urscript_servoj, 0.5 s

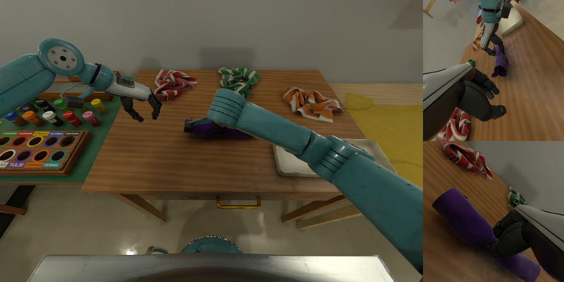R joints 64 14 -66 105 19 -101 70, 518 -22 866, 1 -1 -100, 100 -5 1, 0, tips 13 35 124, 21 48 125, 5 51 126. L joints 79 55 -64 102 97 -67 -29, 510 204 934, 0 0 -100, -35 94 0, 26, tips 15 -26 125, 21 -68 125, 4 -67 125. Torso joints 248. Base. Head 0 55. Camera 165 0 1292, 57 0 -82, 0 -100 0
servoj([1.1097, 0.2380, -1.1476, 1.8395, 0.3355, -1.7600, 1.2263]) # right
rq_move(255) # right
set_thumb([0.013, 0.035, 0.124]) # right
set_index([0.021, 0.048, 0.125]) # right
set_middle([0.005, 0.051, 0.126]) # right
servoj([1.3706, 0.9651, -1.1222, 1.7793, 1.6869, -1.1664, -0.4983]) # left
rq_move(185) # left
set_thumb([0.015, -0.026, 0.125]) # left
set_index([0.021, -0.068, 0.125]) # left
set_middle([0.004, -0.067, 0.125]) # left
set_torso([0.248])
set_base([0.000, 0.000, 0.0000])
set_head([0.0010, 0.9588])

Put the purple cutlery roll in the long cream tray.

servoj([1.1239, 0.2481, -1.1236, 1.8739, 0.3576, -1.7973, 1.2170]) # right
set_thumb([0.018, 0.061, 0.114]) # right
set_index([0.019, 0.031, 0.117]) # right
set_middle([0.005, 0.042, 0.121]) # right
rq_move(186) # left
set_middle([0.005, -0.068, 0.125]) # left
